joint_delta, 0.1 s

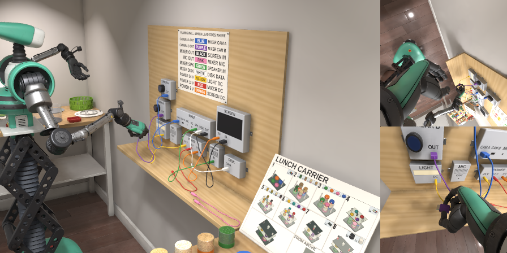R joints 6 39 -12 112 28 -60 62, 513 -233 123, 23 46 -86, 90 -44 0, 7, tips 14 32 106, 18 63 109, 7 45 62, -10 43 56, -22 42 51. L joints -21 83 44 120 117 -75 134, 406 253 408, 35 -91 -21, -10 -25 96, 20, tips 15 -29 124, 21 -64 125, 4 -65 125, -12 -65 122, -28 -67 109. Torso joints 390. Base. Camera -285 -2025 737, 51 82 -28, 85 -53 1

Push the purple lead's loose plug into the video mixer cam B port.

R526486446458546552421493t507524486i505476483m500500501r500500500l500500500 L500500500500501500500501t500500500i500500500m500500500r500500500l500500500 B500500500
